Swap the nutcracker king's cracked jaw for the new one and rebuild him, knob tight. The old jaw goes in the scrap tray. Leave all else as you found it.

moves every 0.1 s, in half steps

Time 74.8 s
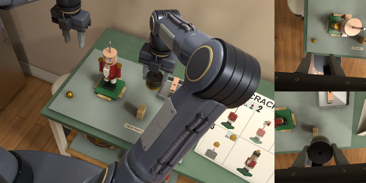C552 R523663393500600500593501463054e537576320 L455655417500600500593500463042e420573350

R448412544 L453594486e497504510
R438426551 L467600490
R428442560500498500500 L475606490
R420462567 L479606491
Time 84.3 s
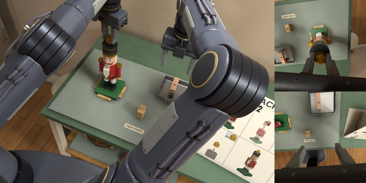C552 R539650392500600500594500465072e538575316 L485655426500600501417500556025e459596352

hold
hold
hold
hold
hold
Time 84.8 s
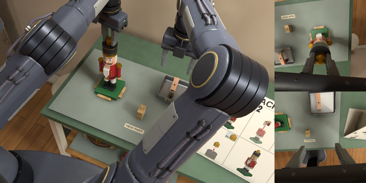C552 R540650393500600500594500465072e538575316 L485657426500600500417500556025e459597352

L497502500500544500500
L497502500500588500500
L497502500500614500500
L497502500500616500500
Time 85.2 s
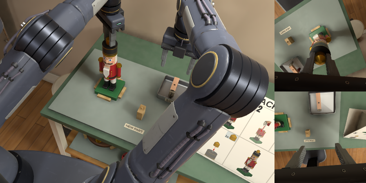C552 R540650393500600500594500465072e538575316 L485657426500600500453500588025e457595353

L498502499500616500500
L498502499500616500500e484492508
L498502499500616500500
L498502499500614500500
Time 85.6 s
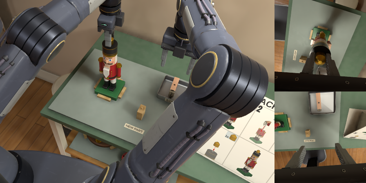C552 R539650393500600500594500465072e538575316 L485657426500600500531500595025e453592355

L498500499500616500500
L498500499498616499500
L498500499498616499500e483494512
L497500498500618500500
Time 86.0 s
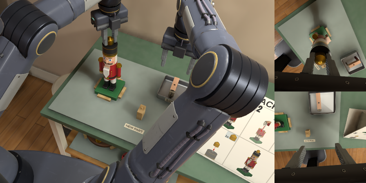C552 R539650393500600500594500465072e538575316 L485657426500600500590500544025e449590357

L497500498500616500500
L497500498500616500500
L497500498500614500500
L497500498500614500500
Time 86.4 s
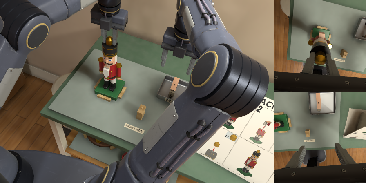C552 R540650393500600500594500465072e538575316 L485657426500600501594500465025e444588359

L497500498500616500500
L497500498500614500500e485504516
L497500498500614500500
L496500499500614500500
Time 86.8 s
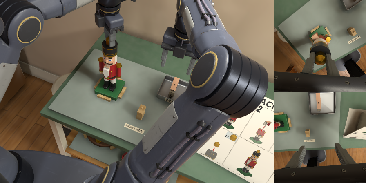C552 R540650393500600500594500465072e538575316 L485657426501600500540500408025e440588362

L496500499500616500500
L496500499500616500500
L498500499500616500500
L497500500500614500500
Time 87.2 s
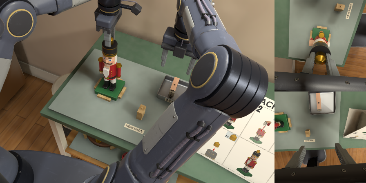C552 R540650393500600500594500465072e538575316 L485657426501600500461500408025e436589365

L496500499500616500500e489504514
L496500499500614500500
L496500499502616501500
L497498500500612500500
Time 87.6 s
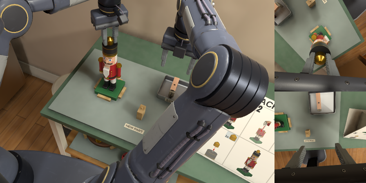C552 R540650393500600500594500465072e538575316 L485657426500600500406500466025e433589368

L497498500500612500500
L497498500500608500500
L497498498500584500500
L497498498500554500500
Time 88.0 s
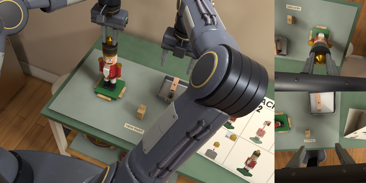C552 R540650393500600500594500465072e538575316 L485657426500600500407500536025e430590371

L497498498500538500500
L498498499500534500500
L498498499500534500500
L497500498500532500500e483514522
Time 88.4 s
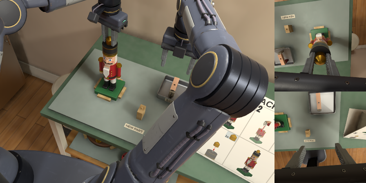C552 R540650393500600500594500465072e538575316 L485657426500600500419500558025e429591372

L497500498500530500500e466524537
L497498500
hold
hold
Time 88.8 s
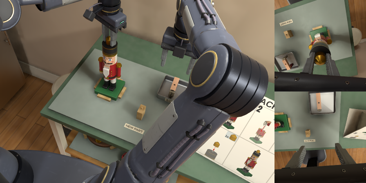C552 R539650393500600500594500465072e538575316 L485657426500600499427500569025e425594377

hold
L497498498501500498510
L497498498501500498509
hold
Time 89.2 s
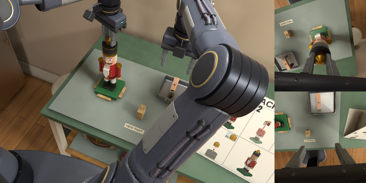C552 R540650393500600500594500465072e538575316 L485657426500600500427500569028e424594376

hold
L498500499500486500500
L498500499500446500500
L500500497500404500500
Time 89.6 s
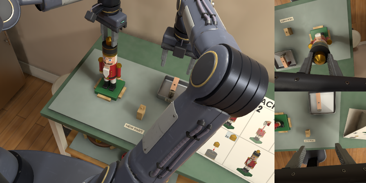C552 R539650393500600500594500465072e538575316 L485657426500600500418500557034e425593376

L498498496502384501500
L498498496500382500500
L498498499500382500500
L497498500500382500500
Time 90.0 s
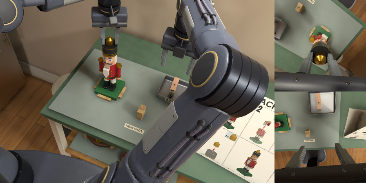C552 R539650393500600500594500465072e538575316 L485657426500600500402500479034e427591373

L498498499500380500500
L497498498500380500500
L497498498500380500500
L497498498500382500500
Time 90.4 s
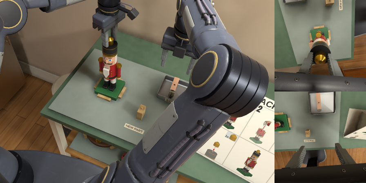C552 R540650393500600500594500465072e538575316 L485657426500600500451500413034e430590370

L498498499500382500500
L498500499500380500500
L498500499500382500500
L497498498500380500500
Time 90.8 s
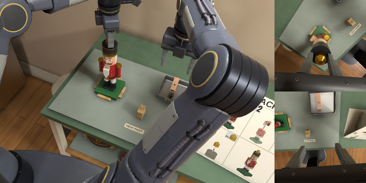C552 R540650393500600500594500465072e538575316 L485657426501600500532500405034e433589367

L497498498500382500500
L497498498500382500500
L498500499500382500500
L498498499500382500500
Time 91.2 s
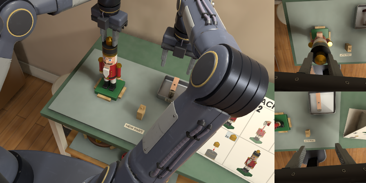C552 R540650393500600500594500465072e538575316 L485657426500600500592500460034e437588364

L500498497500382500500
L497498498500382500500
L497500498500380500500
L497500498500380500500
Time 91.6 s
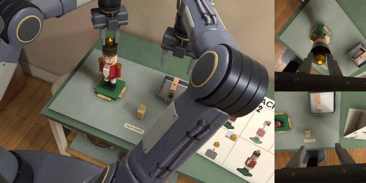C552 R540650393500600500594500465072e538575316 L485657426500600500591500541034e441588362

L498498499500382500500
L498498499500382500500
L497498498500380500500
L497498498503382500500e525508484
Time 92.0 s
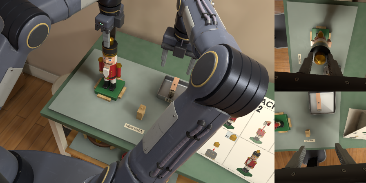C552 R540650393500600500594500465072e538575316 L485657426500600500530500595034e445589359

L497498498503382500500
L500500497500380500500
L498500499500382500500
L496500499500396500500
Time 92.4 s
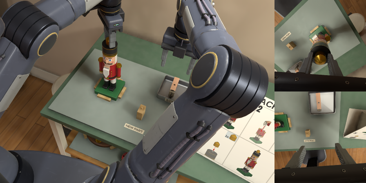C552 R540650393500600500594500465072e538575316 L485657426500600500449500586034e450591356

L497498498500436500500
hold
hold
L497498500501502498466
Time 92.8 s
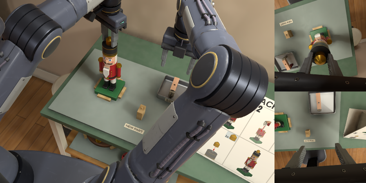C552 R540650393500600500594500465072e538575316 L485657426500600500427500569034e451592356

hold
L497498498500500500500
hold
hold
